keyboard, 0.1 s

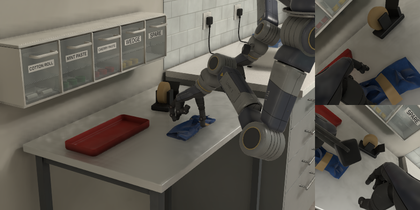R 256 480 1620, 1 100 0, -82 0 57, 19, tips 15 23 125, 15 71 126, 6 43 74, -10 40 66, -22 39 60. L 102 551 1515, -3 100 2, 84 3 -54, 86, tips 15 4 125, 23 -97 127, 6 -97 126, -10 -40 66, -21 -39 59. Base. Camera 1443, 0 31 95, 100 1 0

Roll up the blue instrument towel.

R> x1 L> d2 f3 s1 x17 thumb 0 -4 0 index 0 4 0 middle 0 4 0
